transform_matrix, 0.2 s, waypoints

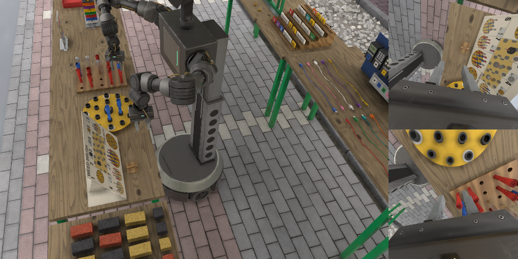R 375 -300 1011, 0 0 -100, 91 -42 0, 42. L 420 319 1124, 0 0 -100, 98 -19 0, 42. Base. Camera 703 1362 2343, -31 -58 -75, -90 43 4
right matrix: 0.423 0.906 0.004 0.375 0.906 -0.423 0.001 -0.300 0.002 0.003 -1.000 1.011; gripper: 0.042
left matrix: 0.192 0.981 -0.002 0.420 0.981 -0.192 0.001 0.319 0.001 -0.002 -1.000 1.124; gripper: 0.042
base: 0.000 0.000 0.000

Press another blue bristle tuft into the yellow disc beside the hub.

right matrix: 0.423 0.906 0.003 0.359 0.906 -0.423 -0.003 -0.356 -0.002 0.004 -1.000 1.006
left matrix: 0.192 0.981 -0.001 0.420 0.981 -0.192 0.002 0.320 0.001 -0.002 -1.000 1.123
